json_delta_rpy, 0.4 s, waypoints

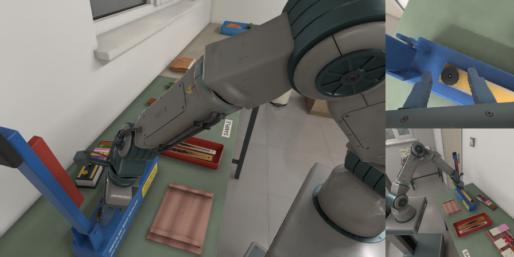R 518 375 114, 27 33 -90, 79 -62 1, 50. Base. Camera 178 515 609, 47 -65 -59, -78 -62 7

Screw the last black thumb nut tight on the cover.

{"arm": {"position": {"x": -8.8, "y": -27.4, "z": 57.0}, "rotation": {"roll": -0.2, "pitch": 0.4, "yaw": 0.0}}, "base": {"forward": 0.1, "left": 0.0, "turn_left": 0.0}}
